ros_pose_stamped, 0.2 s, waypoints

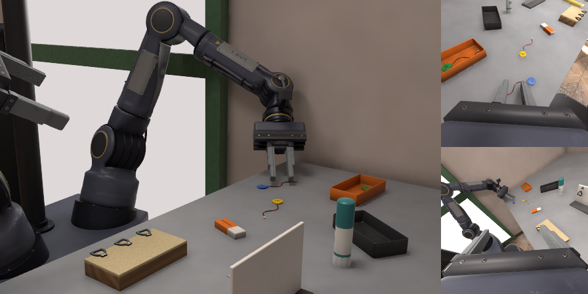R 384 -275 234, 23 85 -48, 83 -42 -35, 110. L 519 199 22, 39 -63 -67, -85 -52 0, 26. Camera 936 -723 340, -51 82 -25, 85 53 1
right_pose: {position: {x: 0.3840, y: -0.2749, z: 0.2335}, orientation: {x: -0.774, y: -0.371, z: -0.334, w: 0.389}}
right_gripper: {position: 0.1100}
left_pose: {position: {x: 0.5195, y: 0.1987, z: 0.0218}, orientation: {x: 0.798, y: -0.445, z: 0.353, w: 0.198}}
left_gripper: {position: 0.0258}

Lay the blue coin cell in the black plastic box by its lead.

right_pose: {position: {x: 0.3840, y: -0.2749, z: 0.2335}, orientation: {x: -0.774, y: -0.372, z: -0.334, w: 0.388}}
left_pose: {position: {x: 0.5196, y: 0.1980, z: 0.0161}, orientation: {x: 0.797, y: -0.449, z: 0.352, w: 0.200}}
